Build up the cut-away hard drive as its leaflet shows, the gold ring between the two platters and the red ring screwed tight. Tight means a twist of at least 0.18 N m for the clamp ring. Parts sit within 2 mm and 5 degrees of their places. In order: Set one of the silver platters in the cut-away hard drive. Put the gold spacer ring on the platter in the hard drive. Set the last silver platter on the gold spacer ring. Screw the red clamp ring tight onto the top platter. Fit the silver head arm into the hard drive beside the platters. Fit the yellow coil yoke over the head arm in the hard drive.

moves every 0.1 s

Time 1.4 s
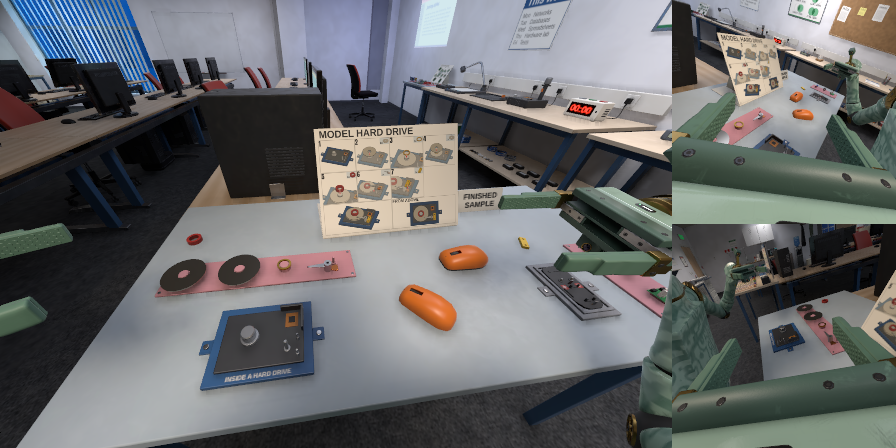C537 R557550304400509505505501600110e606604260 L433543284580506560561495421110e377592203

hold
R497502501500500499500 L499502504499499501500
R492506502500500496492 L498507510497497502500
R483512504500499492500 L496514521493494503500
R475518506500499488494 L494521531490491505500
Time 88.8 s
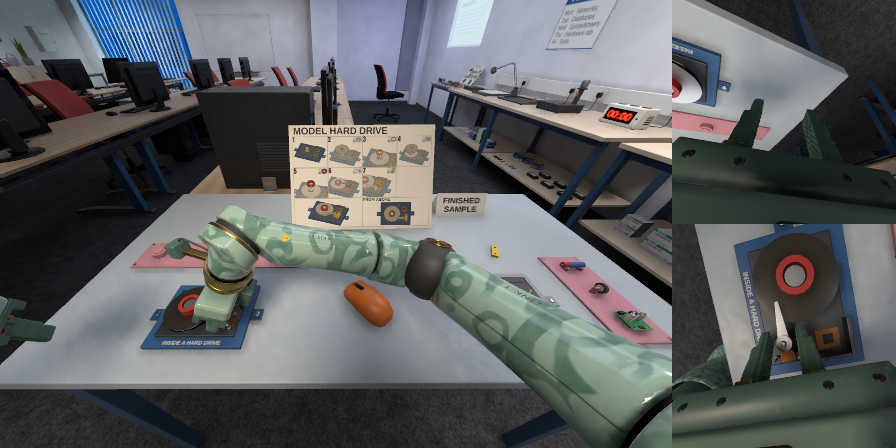C537 R441605303458591499497500600028e534573308 L387583286476591535404485475048e363537205

R500494499
R501488499
R503480500
R507476502500501500504
R519479506501502500500
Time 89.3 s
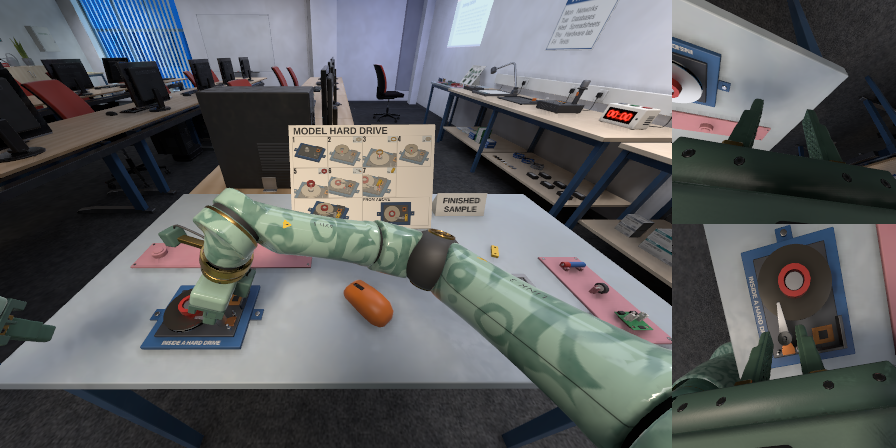C537 R442598304458591499498500600030e535568310 L387583287477591535404485475048e363537205

R532487509500503500507
R542494513500504500500e538504507
R548499515500504500505
R551502515500504500500
R552502515500505499504
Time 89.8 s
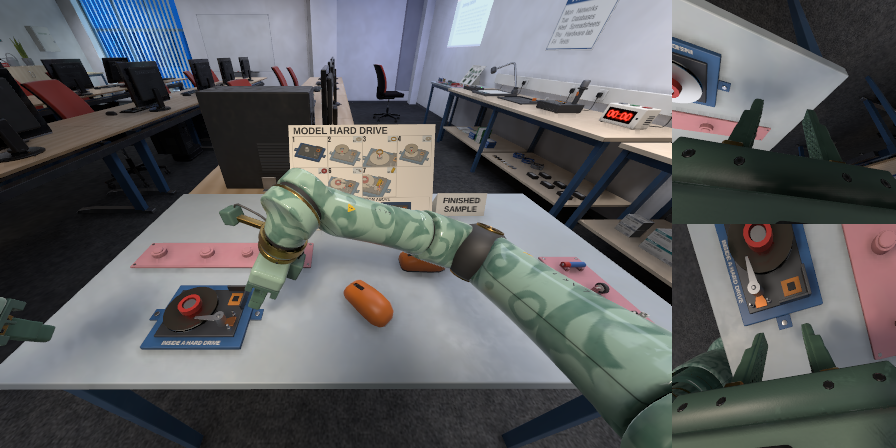C537 R464594311457590503505499600042e556569313 L387583286477591535404485475048e363537205

R552501515500505499500
R551501516499505500505
R551501516499504500500
R552501516500504499505e547501485
R552501515500505499500e546500482
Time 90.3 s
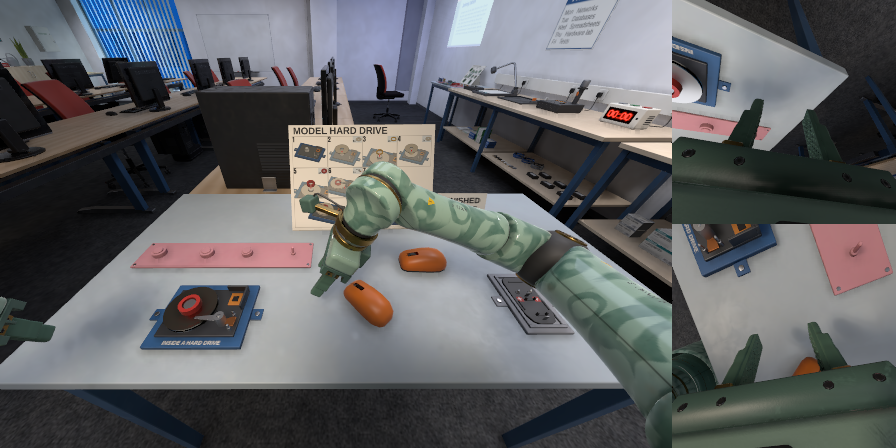C537 R491595320458590506513500599056e582569308 L387583287477591535404485475048e363537205

R552500515500505499505e544497481
R553500515500504500500
R553500516500504500504
R552500515500505499500
R551500515500505499505
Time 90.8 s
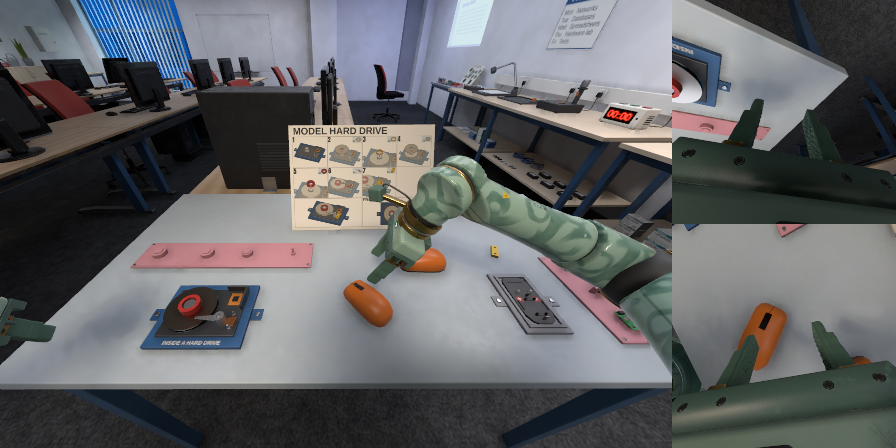C537 R519595328459590510522500597065e606567296 L387583287477591535404485475048e363537205

R552500515500504500500
R553499515500504500503
R552499515500505500500
R551499515500505500500
R552500515500505499500
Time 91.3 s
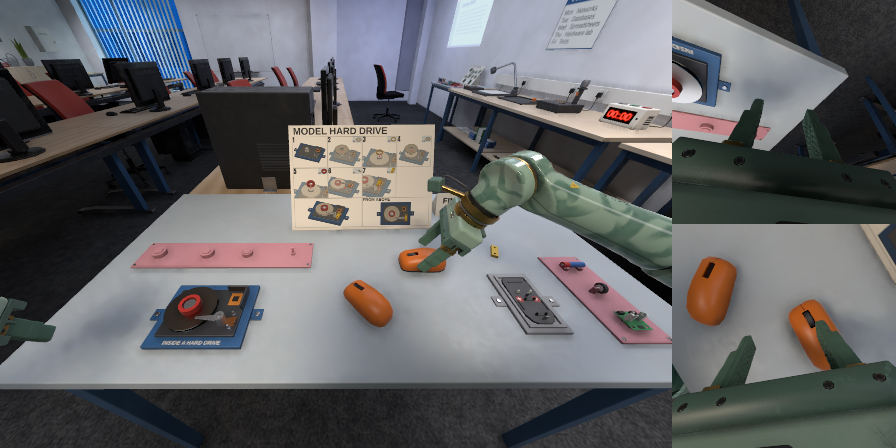C537 R546595337459590513530500595073e621559281 L387583287477591535404485475048e363537205

R552500515500505499500
R552499515500505500500
R552499515500504500500
R552500515500504500500
R552501515500505499500
